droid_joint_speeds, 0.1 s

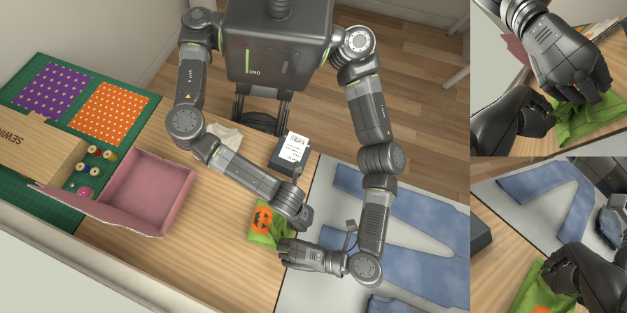R joints 94 -4 -95 64 95 -62 -16, 496 152 55, -2 -24 -97, 12 96 -24, 0, tips 18 48 121, 24 57 127, 3 53 125, -13 48 121, -27 49 110. L joints 72 28 -53 50 113 -82 -85, 602 148 54, 2 -34 -94, 8 94 -34, 0, tips 19 -45 122, 21 -60 127, 4 -52 124, -13 -50 122, -27 -51 110. Torso joints 206. Base. Camera 613 -1 779, -36 -8 -93, -19 98 -1

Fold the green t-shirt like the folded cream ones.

[-0.24, -0.27, 0.16, -0.30, -0.34, -0.23, 0.01, 1.00, 0.000, 0.000, 0.000, 0.000, 0.000, 0.000, 0.000, 0.000, 0.000, 0.000, 0.000, 0.000, 0.000, 0.000, 0.000, -0.11, -0.04, 0.09, -0.35, 0.13, -0.10, -0.39, 1.00, 0.000, 0.000, 0.000, 0.000, 0.000, 0.000, 0.000, 0.000, 0.000, 0.000, 0.000, 0.000, 0.000, 0.000, 0.000, 0.004, 0.000, 0.000, 0.00]
